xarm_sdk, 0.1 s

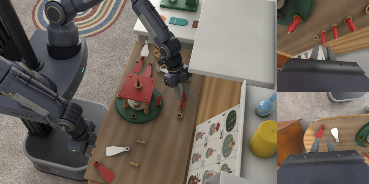R 371 -335 156, 14 0 -99, 0 100 0, 26. L 650 17 105, 36 -30 -88, 64 76 0, 28. Base. Camera 672 -711 1106, -17 56 -81, 97 25 -3
right.set_servo_cartesian([370.9, -335.4, 156.3, 179.9, 7.8, 179.7])
right.set_gripper_position(198)
left.set_servo_cartesian([649.7, 17.3, 105.1, 179.8, 28.2, 139.8])
left.set_gripper_position(215)
base.move(0.0, 0.0, 0.0)

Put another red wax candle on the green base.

right.set_servo_cartesian([371.1, -335.5, 156.2, 179.9, 7.8, 179.7])
left.set_servo_cartesian([650.6, 16.7, 80.2, 179.7, 28.3, 139.9])
base.move(-0.1, 0.0, 0.0)
